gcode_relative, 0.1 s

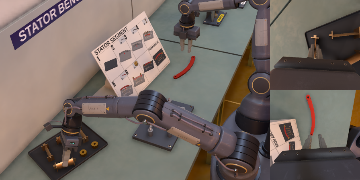R 442 -318 150, 0 0 -100, -100 8 0, 24. L 653 407 28, 5 50 -87, 72 -62 -31, 5. Base. Camera -8 985 1039, 38 -67 -64, -89 -45 -6

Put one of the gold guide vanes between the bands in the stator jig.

T2 G91 G1 X-2.5 Y-2.7 Z16.2 A0.0 B-0.2 C-0.8 S0.0
